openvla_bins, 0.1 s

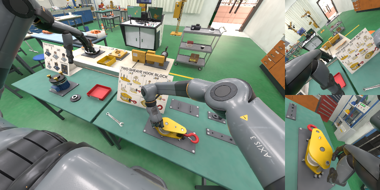R 85 177 609, -1 69 73, 37 68 -64, 10, tips 17 29 107, 26 68 108, 6 43 74, -13 40 66. L -273 -182 429, 0 68 73, -40 67 -63, 96, tips 17 13 122, 29 -106 123, 6 -107 125, -18 -107 121. Base. Camera 1437, 0 -68 -73

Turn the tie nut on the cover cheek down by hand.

129 128 128 128 116 115 9 128 128 128 128 128 128 128 128 127 128 128 127 129 128 128 128 128 128 255 128 128 128 128 128 128 128 128 128 128 128 128 128 128 128
